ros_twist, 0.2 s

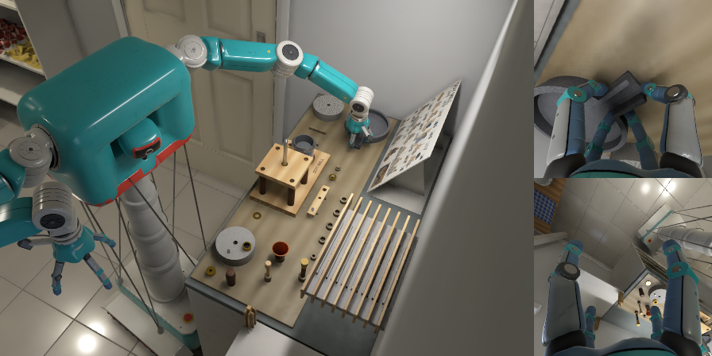R 328 -360 372, 0 0 -100, 0 100 0, 126, tips 0 -73 123, 72 0 123, 0 72 123, -72 0 123. L 449 675 33, -4 18 -98, 22 -96 -18, 48, tips 0 40 123, 35 0 122, 0 -22 122, -7 0 123. Base. Camera 952 -543 1279, -39 52 -76, 79 61 1

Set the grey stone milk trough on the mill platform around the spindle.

right_twist: {linear: {x: 0.000, y: 0.000, z: 0.000}, angular: {x: 0.00, y: 0.00, z: 0.00}}
right_gripper: {position: 0.126}
right_thumb: {thumb_x: 0.000, thumb_y: 0.000, thumb_z: 0.000}
right_index: {index_x: 0.000, index_y: 0.000, index_z: 0.000}
right_middle: {middle_x: 0.000, middle_y: 0.000, middle_z: 0.000}
right_ring: {ring_x: 0.000, ring_y: 0.000, ring_z: 0.000}
left_twist: {linear: {x: 0.001, y: -0.003, z: 0.031}, angular: {x: 0.20, y: 0.01, z: 0.03}}
left_gripper: {position: 0.033}
left_thumb: {thumb_x: 0.000, thumb_y: -0.011, thumb_z: -0.008}
left_index: {index_x: -0.012, index_y: 0.000, index_z: -0.011}
left_middle: {middle_x: 0.000, middle_y: 0.008, middle_z: -0.012}
left_ring: {ring_x: 0.008, ring_y: 0.000, ring_z: -0.015}
cmd_vel: {linear: {x: 0.000, y: 0.000}, angular: {z: 0.00}}
